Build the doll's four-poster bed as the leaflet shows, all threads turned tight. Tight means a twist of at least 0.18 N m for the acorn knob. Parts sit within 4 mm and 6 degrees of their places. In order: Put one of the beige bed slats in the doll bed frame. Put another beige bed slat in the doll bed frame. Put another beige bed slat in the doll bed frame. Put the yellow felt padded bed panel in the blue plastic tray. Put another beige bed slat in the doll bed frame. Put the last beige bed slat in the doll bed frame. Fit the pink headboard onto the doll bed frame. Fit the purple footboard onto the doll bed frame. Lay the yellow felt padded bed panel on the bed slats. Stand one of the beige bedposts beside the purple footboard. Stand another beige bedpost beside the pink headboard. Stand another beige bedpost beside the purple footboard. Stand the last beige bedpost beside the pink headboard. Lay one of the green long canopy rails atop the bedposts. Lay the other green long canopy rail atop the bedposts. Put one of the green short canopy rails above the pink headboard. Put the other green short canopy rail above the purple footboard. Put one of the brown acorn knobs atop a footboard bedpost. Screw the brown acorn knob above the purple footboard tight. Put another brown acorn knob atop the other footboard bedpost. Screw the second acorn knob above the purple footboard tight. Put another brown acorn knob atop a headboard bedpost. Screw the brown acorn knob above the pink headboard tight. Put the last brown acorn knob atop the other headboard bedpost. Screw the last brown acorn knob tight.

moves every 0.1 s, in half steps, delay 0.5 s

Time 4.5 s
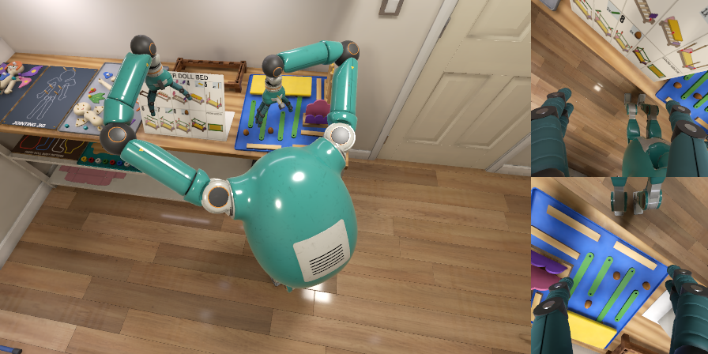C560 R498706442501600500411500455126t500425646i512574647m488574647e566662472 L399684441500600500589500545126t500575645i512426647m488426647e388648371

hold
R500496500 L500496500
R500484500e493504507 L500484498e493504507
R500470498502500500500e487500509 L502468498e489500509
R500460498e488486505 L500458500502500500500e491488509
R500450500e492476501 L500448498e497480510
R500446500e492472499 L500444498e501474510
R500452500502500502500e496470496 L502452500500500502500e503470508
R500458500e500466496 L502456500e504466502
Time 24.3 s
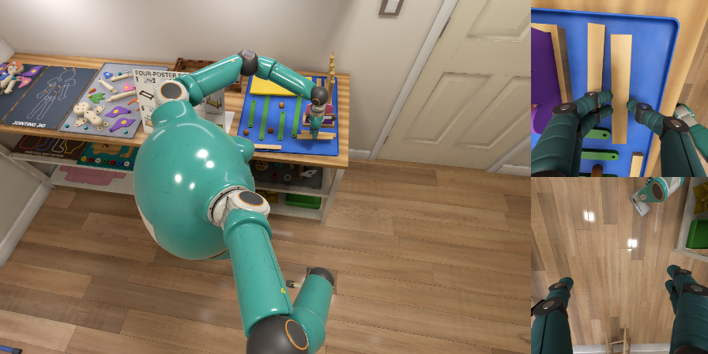C560 R526741279500600500513500599126t500425646i512574647m488574647e498621245 L539741450502600502494502400018t500518644i512483646m488484647e468660477

L404500582498468496500
L402506583498470496500e389480523
L402506583498470496500e386478513
L402508583496470497500e391480504
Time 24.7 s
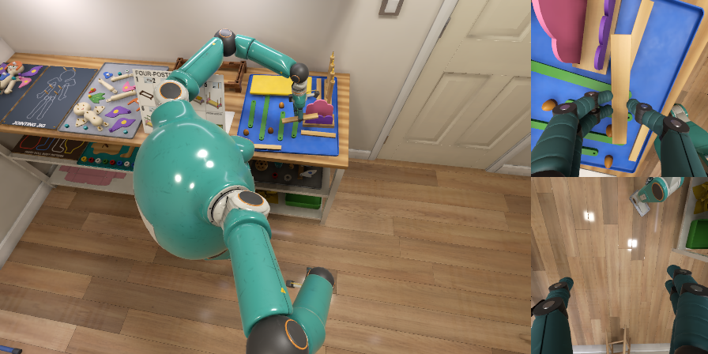C560 R526741279500600500513500599126t500425646i512574647m488574647e498621245 L520727466505600502514501401018t500518644i512483646m488484647e446652490

L402508583496470497500e398480496
L402510583498470496500e404480489
L405508584498470496500
L405508584497468495500
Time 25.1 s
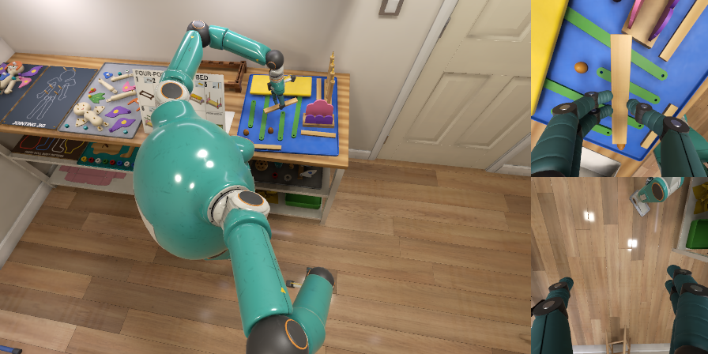C560 R526741279500600500513500599126t500425646i512574647m488574647e498621245 L496727486508600503539499408018t500518644i512483646m488484647e421648496

L402510583496468495500
L402508583496470495500
L402508583497470495500
L403508584497470495500
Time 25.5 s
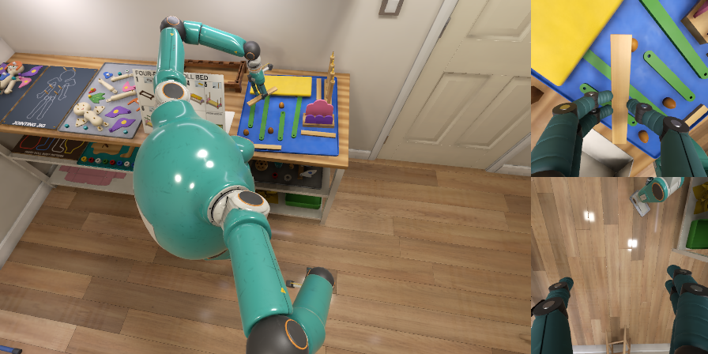C560 R526741279500600500513500599126t500425646i512574647m488574647e498621245 L475728504510599503559496419018t500518644i512483646m488484647e399643494

L403508584496470495500
L403508584496470495500
L405508584496470495500
L402508583496470495500
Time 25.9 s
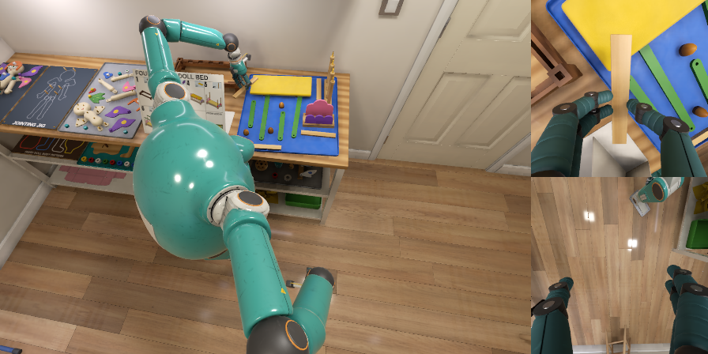C560 R526741279500600500513500599126t500425646i512574647m488574647e499621245 L453730522514599503576491435018t500518644i512483646m488484647e386639489

L402510583496470495500
L406512581496470495500
L414514575496472495500e528538522
L436518555496480497500
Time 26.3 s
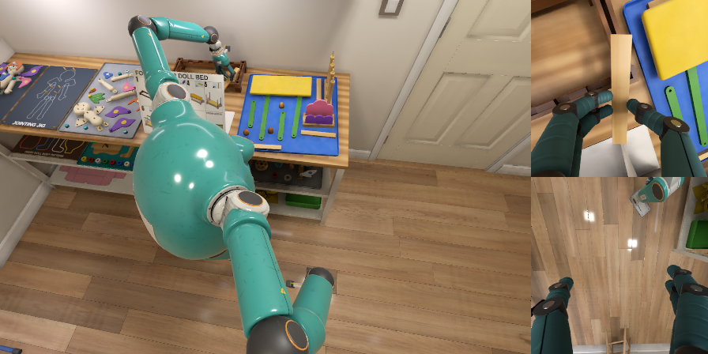C560 R526741279500600500513500599126t500425646i512574647m488574647e499621245 L434731538517599503587487452018t500518644i512483646m488484647e381638487

L464518535499488498500
L481512516
L494504505
hold
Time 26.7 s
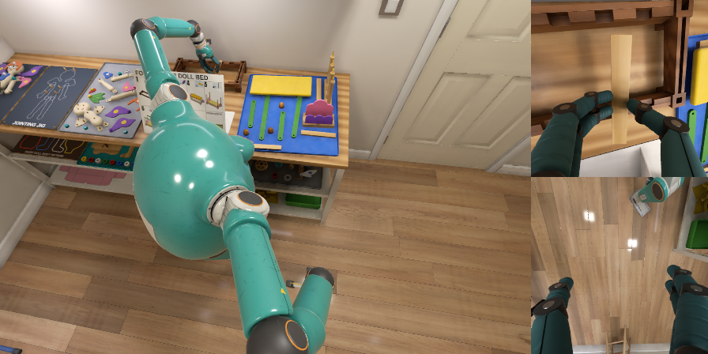C560 R526741279500600500513500599126t500425646i512574647m488574647e499621245 L413734555520598503595482473018t500518644i512483646m488484647e385645489

hold
hold
L498502505
L495504509
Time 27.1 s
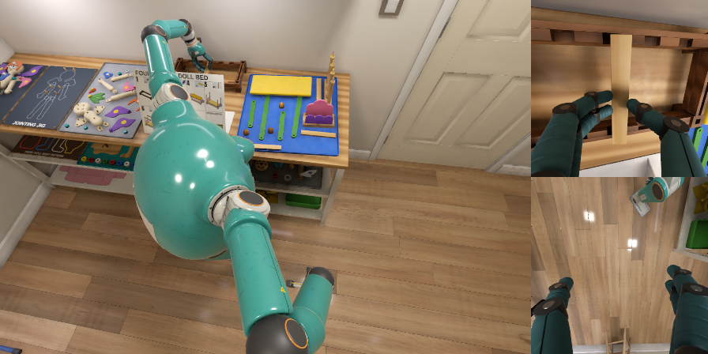C560 R526741279500600500513500599126t500425646i512574647m488574647e498621245 L406737562521598503596480480018t500518644i512483646m488484647e388650491

L496504511
L498504510
L500508504
L500510500
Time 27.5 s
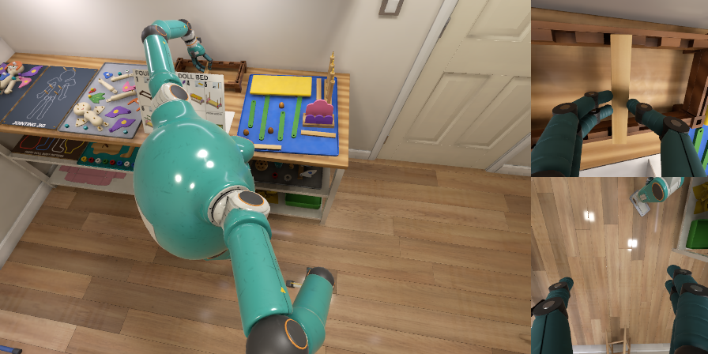C560 R526741279500600500513500599126t500425646i512574647m488574647e498621245 L406737562521598504596481480018t500518644i512483646m488484647e388650491

L498508496
L498506496498500501500
L499506498496500500500
L500508500494500501500
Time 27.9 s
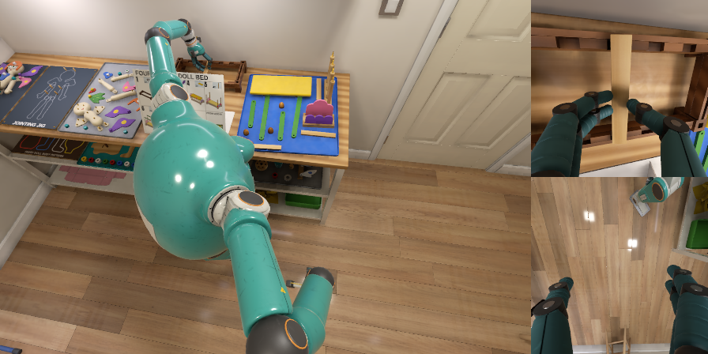C560 R526741279500600500513500599126t500425646i512574647m488574647e498621245 L405737564520598504596481480018t500518644i512483646m488484647e390653492

L499506503492500502500
L499504503494500501500
L498502501496500502500
L498502501501500506500
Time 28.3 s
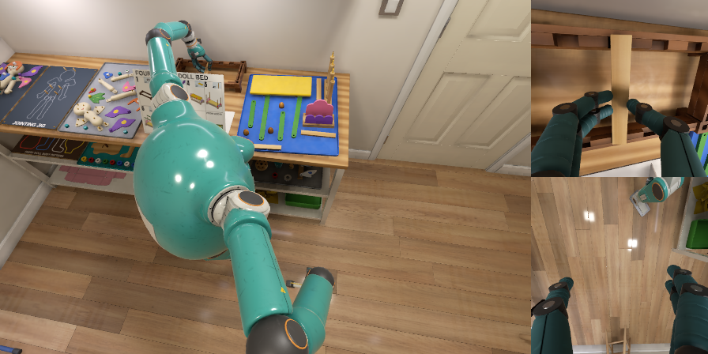C560 R526741279500600500513500599126t500425646i512574647m488574647e498621245 L405739563520598503596481480018t500518644i512483646m488484647e391655493

L501504502503500516500
L504508500504500522500
L506510499504500527500
L506510499502500523500
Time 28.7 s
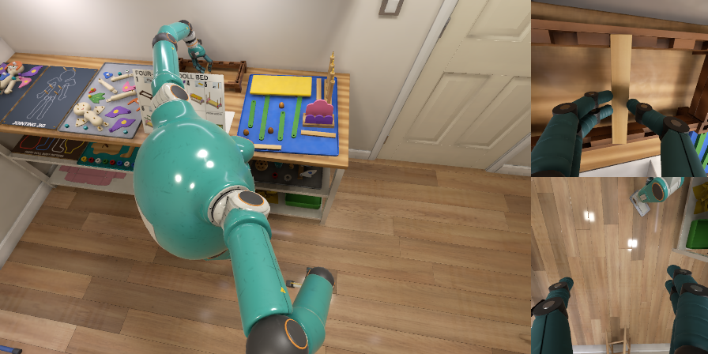C560 R526741279500600500513500599126t500425646i512574647m488574647e498621245 L405740564520598498596480481018t500518644i512483646m488484647e394660494

L504510498502500513500
L502508499
L499502503
hold
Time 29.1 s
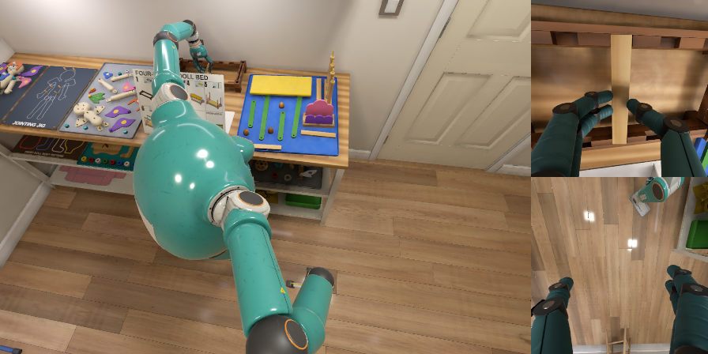C560 R526741279500600500513500599126t500425646i512574647m488574647e498621245 L405741564507600500598493481018t500519644i512483646m488484647e396656494

L500502500499500498500
L500502500
hold
hold
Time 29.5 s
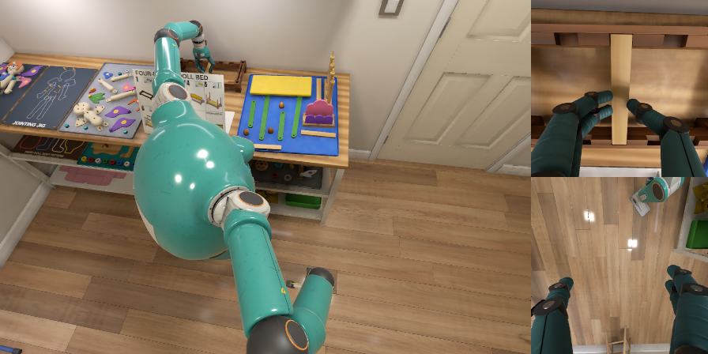C560 R526741279500600500513500599126t500425646i512574647m488574647e498621245 L405741564499600501598501481018t500519644i512483646m488484647e397655494

L499502489
L499502479
L496502469
L495500467
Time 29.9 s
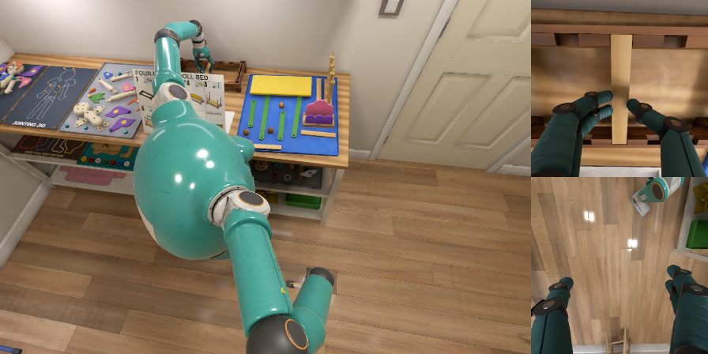C560 R526741279500600500513500599126t500425646i512574647m488574647e498621245 L405741564500600501598500481018t500519644i512483646m488484647e397655494

L494500465
L494500465
L495500467
L495500471
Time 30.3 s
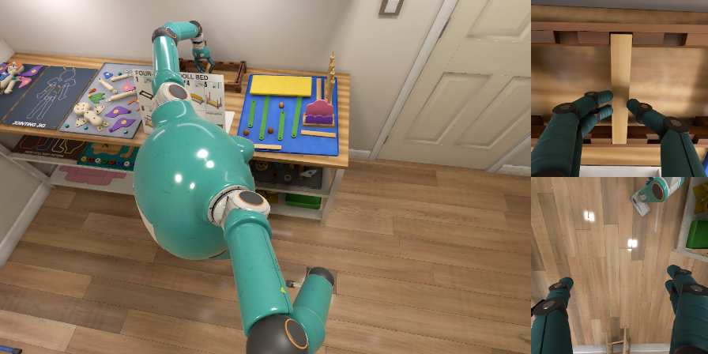C560 R526741279500600500513500599126t500425646i512574647m488574647e498621245 L405741561500600501598500481018t500518644i512483646m488484647e393651493

L498500481
hold
hold
hold
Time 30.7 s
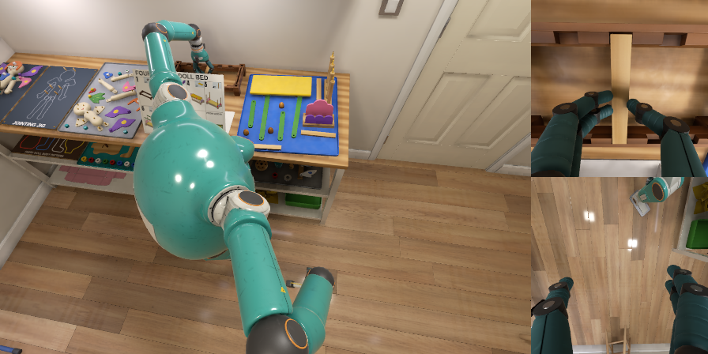C560 R526741279500600500513500599126t500425646i512574647m488574647e498621245 L404741555500600501598500481018t500518644i512483646m488484647e387646491

hold
Lt500480491i500516494m500518493
Lt500491497i500507498m500508498
Lt500501500i500499500m500499500
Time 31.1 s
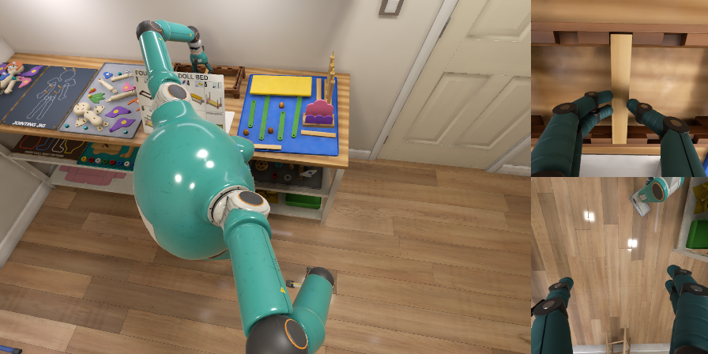C560 R526741279500600500513500599126t500425646i512574647m488574647e498621245 L404741552500600501598500481018t500518644i512483646m488484647e386644490

Lt500502500i500498500m500498500
Lt500503500i500497500m500497500
Lt500503500i500496500m500496500
Lt500505500i500495500m500493499
hold
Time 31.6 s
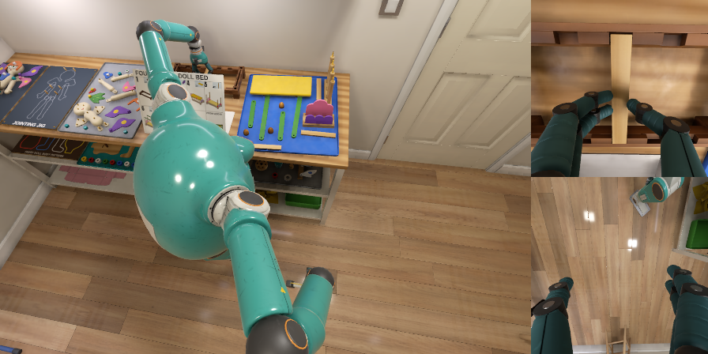C560 R526741279500600500513500599126t500425646i512574647m488574647e498621245 L404741552500600501598500481019t500520645i512483646m488483647e386644490

Lm500496500
Li500498500
hold
Lt500500501i500499501
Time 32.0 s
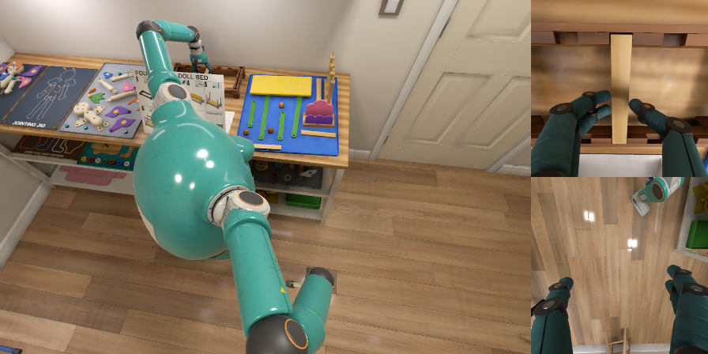C560 R526741279500600500513500599126t500425646i512574647m488574647e498621245 L404741552500600501598500481027t500523645i512478646m488479647e386644490

L500498500
hold
L500496500
L504478498
L510456493500504500500
L533450477500510500500
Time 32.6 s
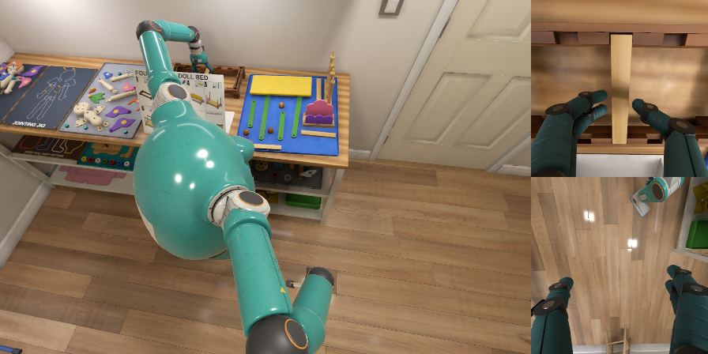C560 R526741279500600500513500599126t500425646i512574647m488574647e498621245 L404741552500600501598500481034t500526646i512475647m488475647e386644490

L560458458500518500500
L584472444500526500500
L596486436500530500500
L600492432500532500500
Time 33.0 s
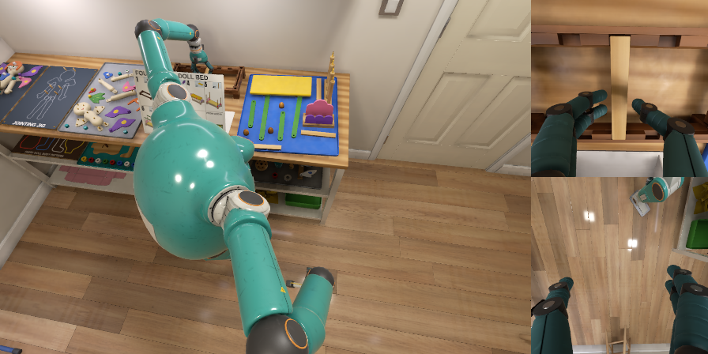C560 R526741279500600500513500599126t500425646i512574647m488574647e498621245 L405737551500600501598500480034t500526646i512475647m488475647e384642489

L602496431500532500500
L602496431500532500500
L602496431498530501500
L602496431500530500500e545508520
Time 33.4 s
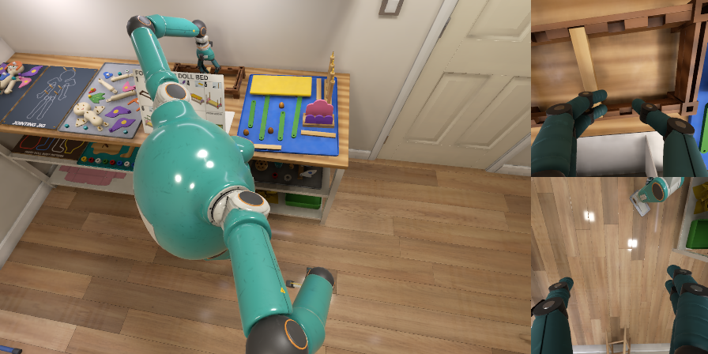C560 R526741279500600500513500599126t500425646i512574647m488574647e498621245 L421730540500600501593500464034t500526646i512475647m488475647e381637486

L602496431500532500500e550508520
L603494433500532500500e559512521
L599504430498532501500e570518522
L604490434499532498500
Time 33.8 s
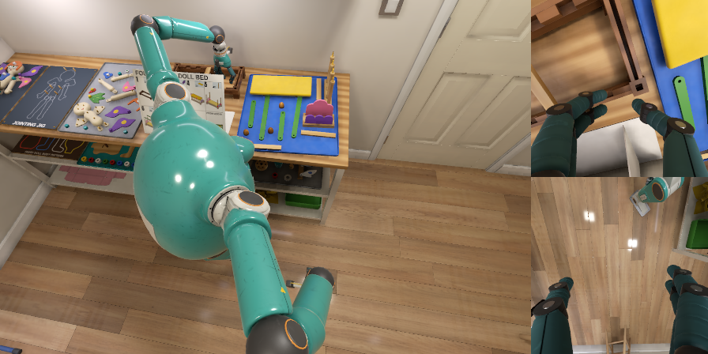C560 R526741279500600500513500599126t500425646i512574647m488574647e498621245 L444729525500600501582501443034t500526646i512475647m488475647e386639489

L600494432500532500500
L602498431500530500500
L602496431500530500500
L600496432500532500500
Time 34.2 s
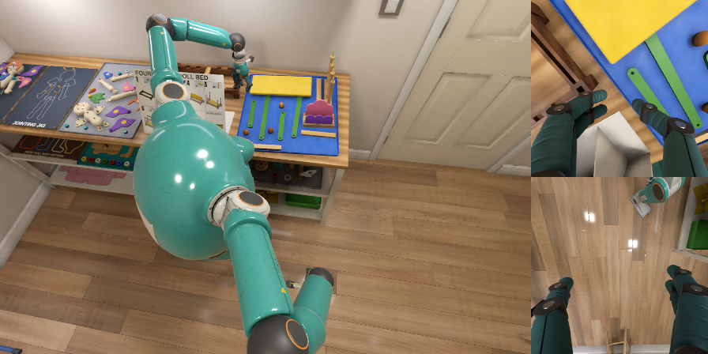C560 R526741279500600500513500599126t500425646i512574647m488574647e498621245 L466729510500600501566501425034t500526646i512475647m488475647e399641493

L601496433500532500500e599510490
L603496433500530500500e603508484
L602496431500530500500e603510475
L600500432500532500500
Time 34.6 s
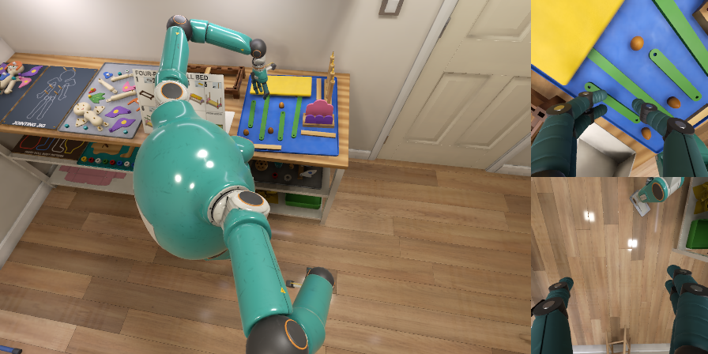C560 R526741279500600500513500599126t500425646i512574647m488574647e498621245 L489728495500600501546501411034t500526646i512475647m488475647e418645496

L603492433501532497500
L602500431500532500500
L603500433500532500500
L594508437499528498500
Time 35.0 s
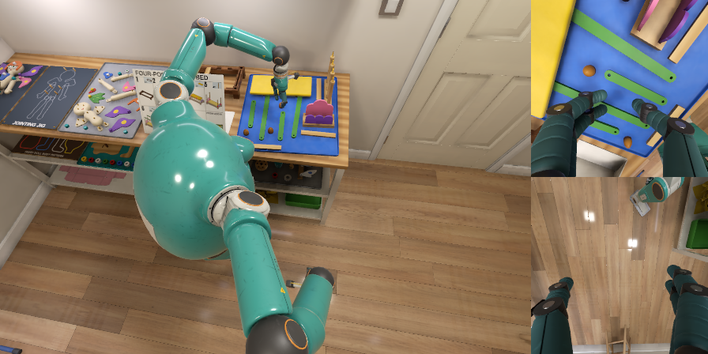C560 R526741279499600499513501599126t500425646i512574647m488574647e499621245 L511727480499600501524501403034t500526646i512475647m488475647e441648492

L582520445500524500500
L562546459502518499500
L542574473501514497500
L521580488
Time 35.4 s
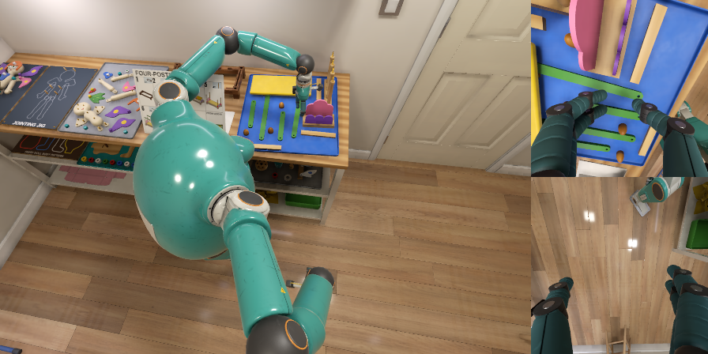C560 R526741279500600500513500599126t500425646i512574647m488574647e499621245 L534726466500600501500501400034t500526646i512475647m488475647e463652481

L507566497
L502540499
hold
L500502500
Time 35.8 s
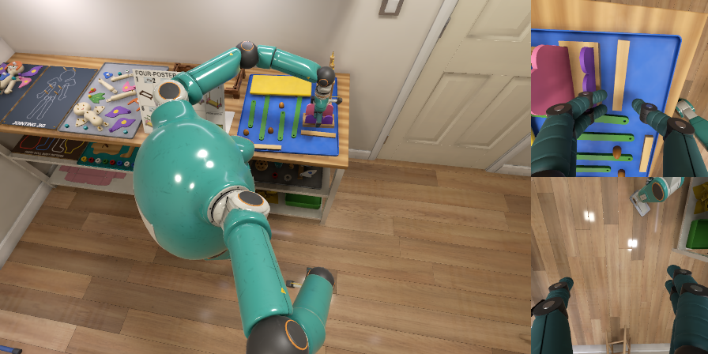C560 R526741279500600500513500599126t500425646i512574647m488574647e498621245 L548736456500600501485501401034t500526646i512475647m488475647e477660469

L498500501500500500500
hold
L501510502
L501524502
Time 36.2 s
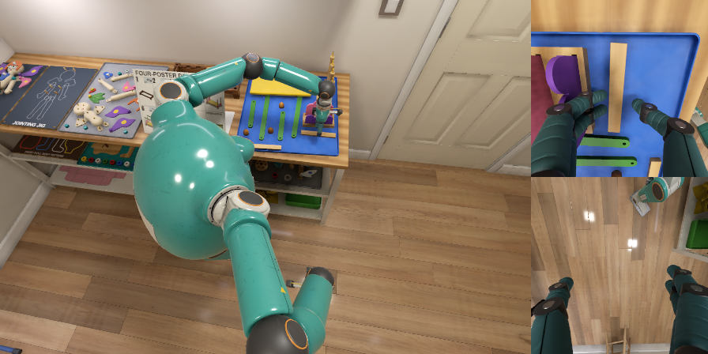C560 R526741279500600500513500599126t500425646i512574647m488574647e498621245 L549746456500600502484502401034t500526646i512475647m488475647e478666466

L498526501
L498518501
L499510494
L498504486
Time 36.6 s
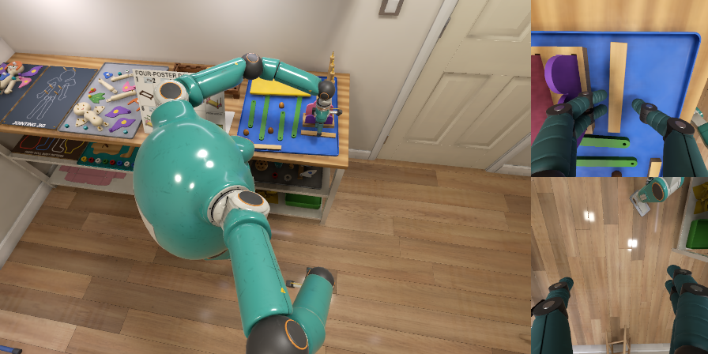C560 R526741279500600500513500599126t500425646i512574647m488574647e498621245 L549747456500600502484502401034t500526646i512475647m488475647e478666466

L498500486
L498498492
L501500502
L502500513
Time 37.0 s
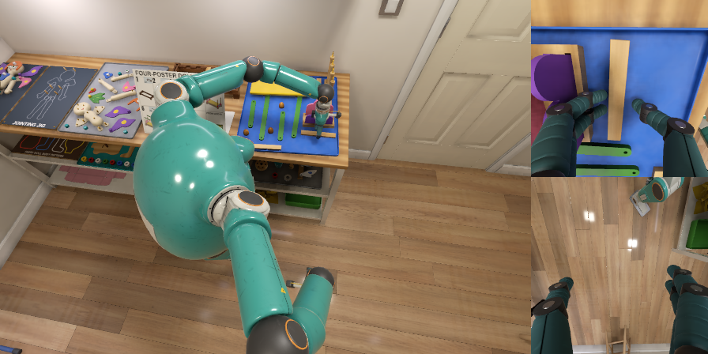C560 R526741279500600500513500599126t500425646i512574647m488574647e498621245 L548751455500600502484502401034t500526646i512475647m488475647e478668465

L501502511
L500506504
L500510500
L502512499
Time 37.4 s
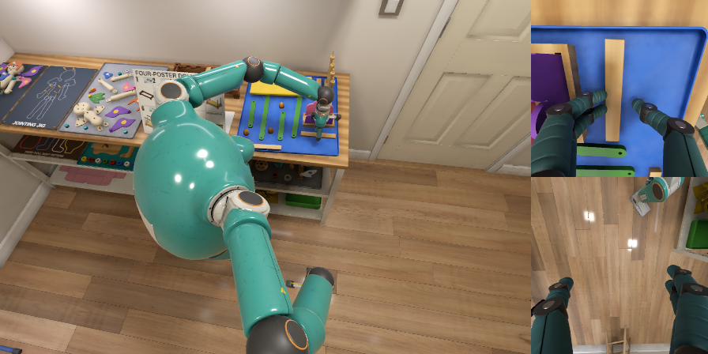C560 R526741279500600500513500599126t500425646i512574647m488574647e498621245 L548750454500600502484502401034t500526646i512475647m488475647e478668465

L502508499
hold
hold
Lt500495500i500506500m500506500
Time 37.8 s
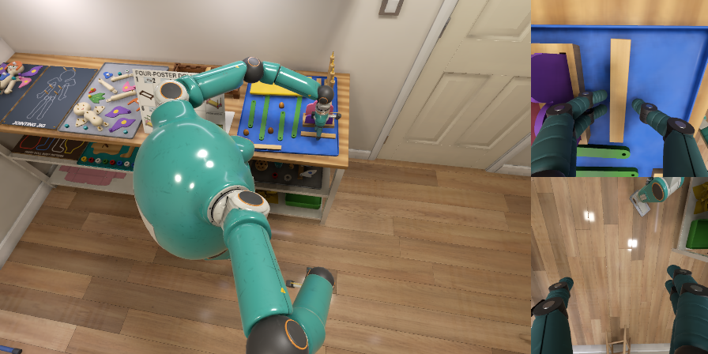C560 R526741279500600500513500599126t500425646i512574647m488574647e498621245 L548752455500600502484502401034t500526646i512475647m488475647e478669465

hold
Lt500494500
Lt500494500i500506500m500506500
Lt500494500i500506500m500506500
Lt500493500i500506500m500506500
Lt500498499i500503499m500503499
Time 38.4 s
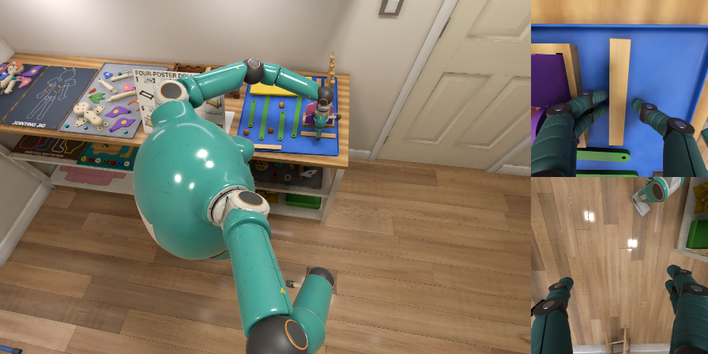C560 R526741279500600500513500599126t500425646i512574647m488574647e499621245 L548752455500600501484501401031t500525646i512477647m488477647e479670464

Lt500489496i500507497m500507497
Lt500479491i500514494m500514494
Lt500470485i500520491m500520491
Lt500471486
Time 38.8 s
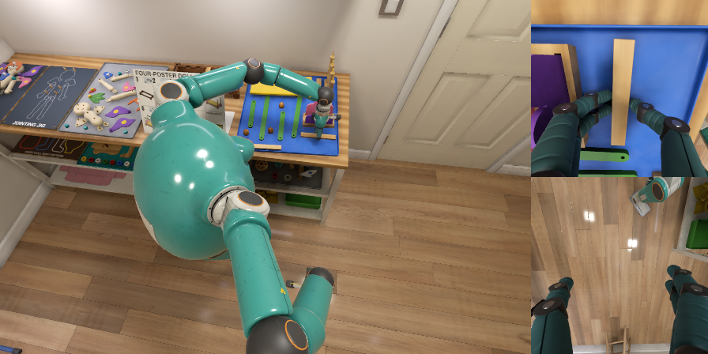C560 R526741279500600500513500599126t500425646i512574647m488574647e499621245 L548752455500600501484501401021t500522647i512483647m488483647e479670464

L499502503
Lt500473487i500520491m500520491
hold
hold
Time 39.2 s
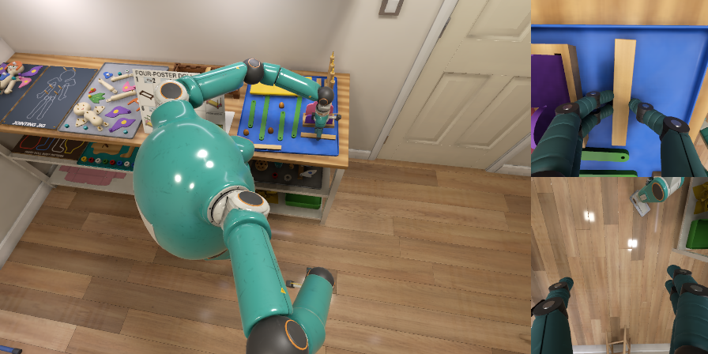C560 R526741279500600500513500599126t500425646i512574647m488574647e499621245 L548752455500600501484501401019t500520646i512485647m488485647e479670464

L499470503
L495436504
L485406514499496498500
L465400528500490500500
L441412548500484500500e439434563
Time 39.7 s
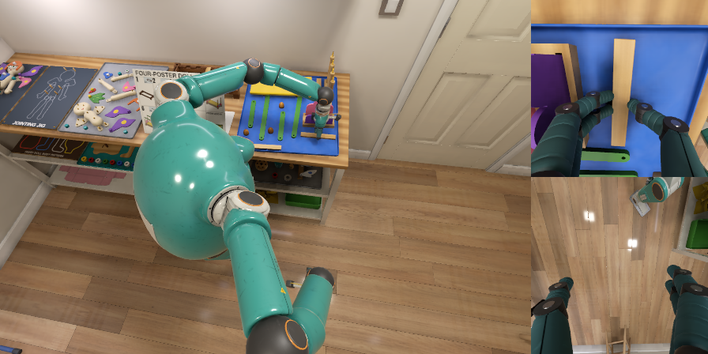C560 R526741279500600500513500599126t500425646i512574647m488574647e498621245 L548753455500600501484501401018t500519645i512485646m488485646e478670465

L424434563499478498500
L411454574500474496500
L404464577500474496500
L399480580499472498500
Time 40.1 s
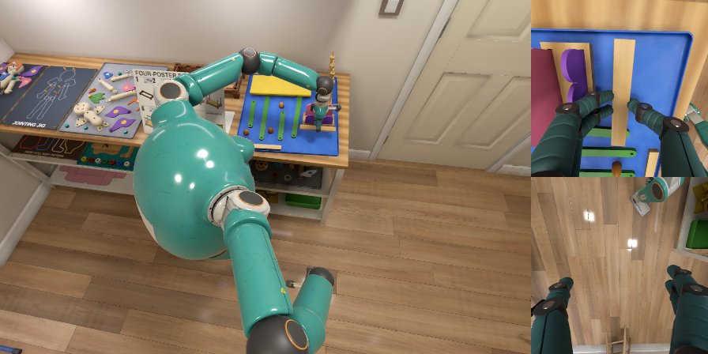C560 R526741279500600500513500599126t500425646i512574647m488574647e498621245 L545735459501600502488502401018t500519645i512485646m488485646e473659472

L399494580497472499500
L399504575498472496500
L396508575498470496500e393484523
L393508574499470498500
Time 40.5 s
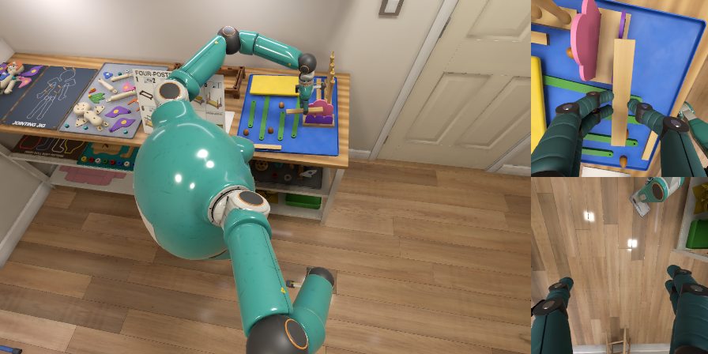C560 R526741279500600500513500599126t500425646i512574647m488574647e498621245 L526723474504600502506502400018t500519645i512485646m488485646e453649487

L393508572499472498500
L394510571498472496500
L394510571498472496500
L393510569496472497500
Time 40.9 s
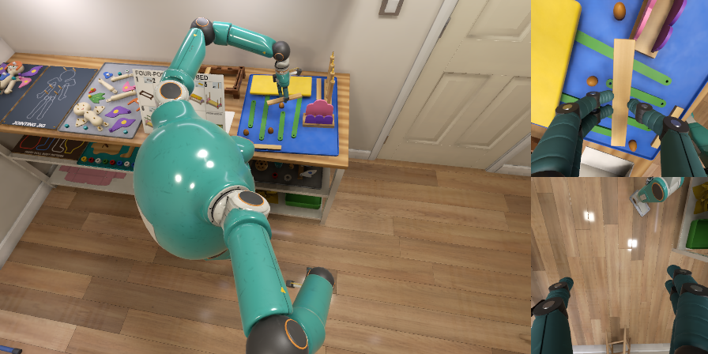C560 R526741279500600500513500599126t500425646i512574647m488574647e498621245 L504723490506600502528500404018t500519645i512485646m488485646e428645495

L393508567496472497500
L390508566497470495500
L389510565497470495500
L387510561498472496500
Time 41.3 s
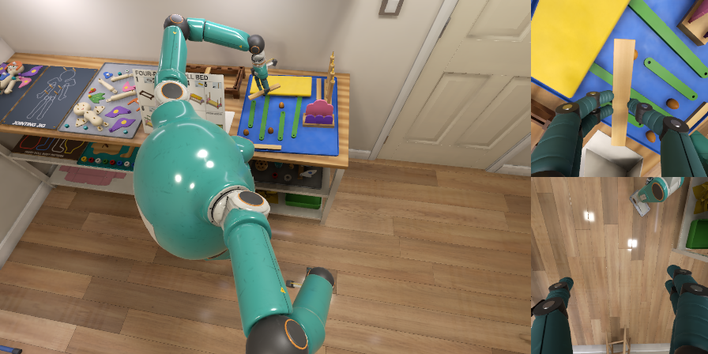C560 R526741279500600500513500599126t500425646i512574647m488574647e498621245 L480725506508600503548499412018t500519645i512485646m488485646e405643494

L387510561498472496500
L386510559496472495500
L386510559496472495500
L386510557496472497500
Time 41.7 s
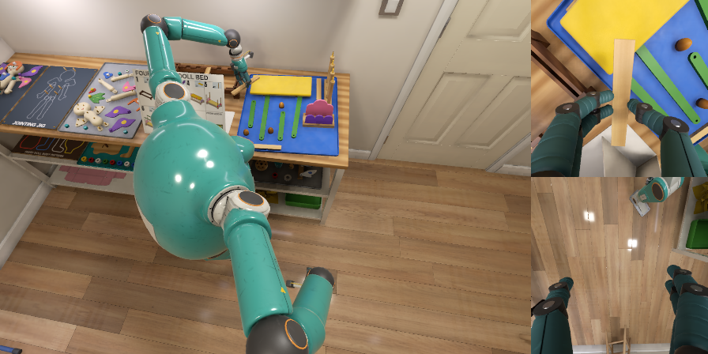C560 R526741279500600500513500599126t500425646i512574647m488574647e498621245 L456727520511599502566494425018t500519645i512485646m488485646e388639489

L383510556496470497500
L384510554496472495500
L381510553496472495500
L382510550496472495500
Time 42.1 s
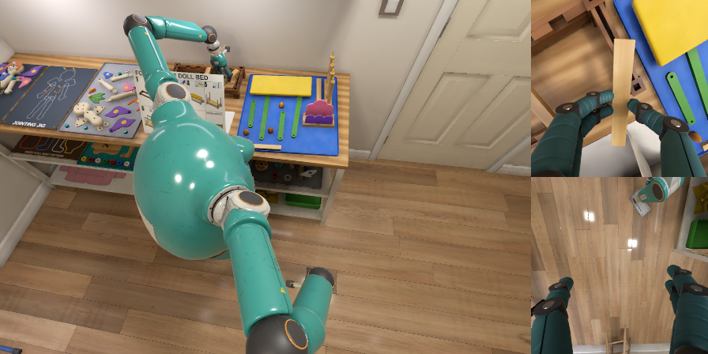C560 R526741279500600500513500599126t500425646i512574647m488574647e498621245 L431729533514599503580490441018t500519645i512485646m488485646e378635484

L381510548496472495500
L385514547496472495500
L393516545496474497500
L421518534496480497500e531558527
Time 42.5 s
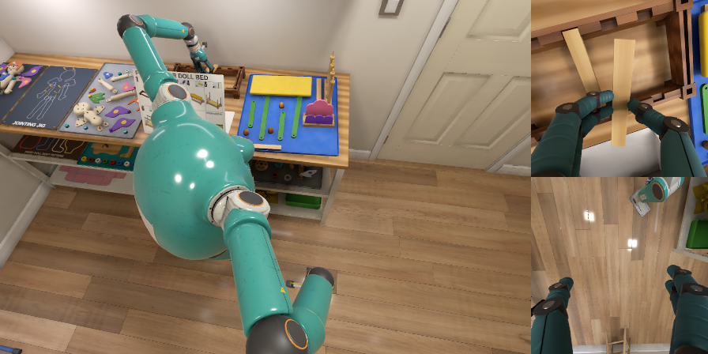C560 R526741279500600500513500599126t500425646i512574647m488574647e498621245 L402731546517599503591485462018t500519645i512485646m488485646e375635482

L450520522499488498500
L482512513t500474488i500521491
L493506503
hold
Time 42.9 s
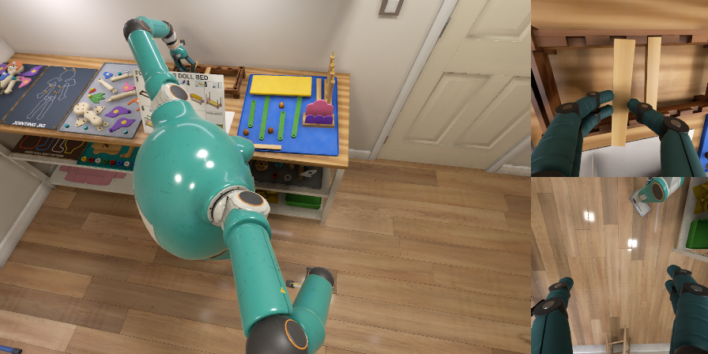C560 R526741279500600500513500599126t500425646i512574647m488574647e498621245 L380733555519598503596482479018t500519645i512485646m488485646e379643487

L500500500500498500500
hold
hold
hold
